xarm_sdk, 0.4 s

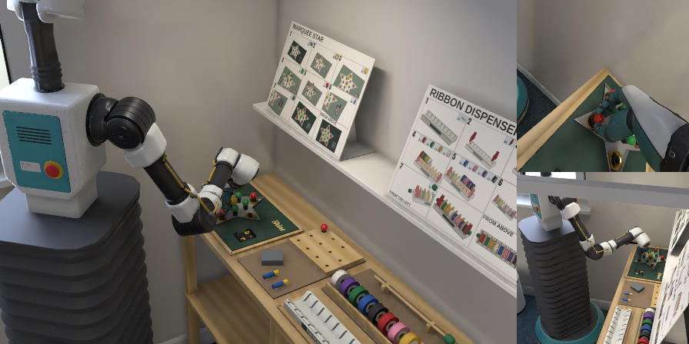R 453 -279 54, 0 -1 -100, 59 81 0, 16, tips 15 30 124, 24 60 126, 6 61 126, -10 43 57, -22 41 52. Base. Camera -1188 -743 1160, 85 18 -49, 21 -98 1
arm.set_servo_cartesian([453.1, -278.9, 54.0, -179.8, 0.2, 144.1])
arm.set_gripper_position(139)
arm.move_thumb(14.6, 30.1, 124.2)
arm.move_index(23.5, 60.4, 125.7)
arm.move_middle(6.5, 61.1, 125.8)
arm.move_ring(-10.0, 42.7, 57.1)
arm.move_little(-21.6, 41.3, 51.9)
base.move(0.0, 0.0, 0.0)

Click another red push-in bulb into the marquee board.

arm.set_servo_cartesian([453.3, -278.9, 50.3, -179.8, 0.3, 144.1])
arm.set_gripper_position(3)
arm.move_thumb(15.2, 41.0, 120.9)
arm.move_index(22.5, 55.4, 123.3)
arm.move_middle(6.0, 55.3, 122.7)
arm.move_ring(-10.3, 42.6, 56.4)
arm.move_little(-21.5, 41.4, 51.9)
base.move(0.1, -0.1, 0.0)
